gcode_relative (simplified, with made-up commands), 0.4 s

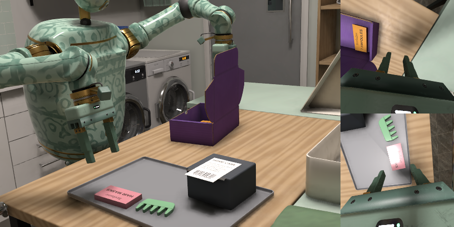R 475 -450 117, 26 -4 -97, -13 -99 1, 69. L 491 290 160, 0 -1 -100, -1 100 -1, 34. Base. Camera 1077 -1191 459, -47 84 -26, 88 47 -6

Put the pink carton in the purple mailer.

T1 G91 G1 X26.3 Y0.6 Z-56.7 A0.0 B0.0 C0.0 S72.3
